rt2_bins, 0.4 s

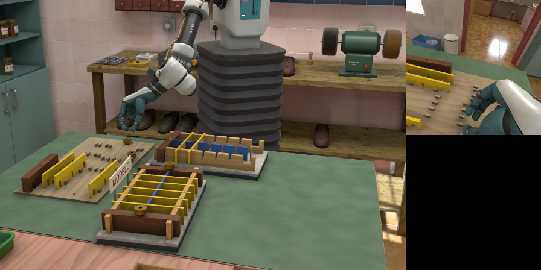R 450 -563 122, 35 -28 -90, -64 -77 0, 13, tips 15 33 125, 23 61 125, 6 61 126, -10 40 66, -21 39 60. Base. Camera 1969 -810 640, -90 29 -34, 31 95 0

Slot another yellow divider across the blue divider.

0 131 124 124 129 129 128 221 128 128 128 128 128 128 128 128 128 128 128 128 128 128 128 179 69 147
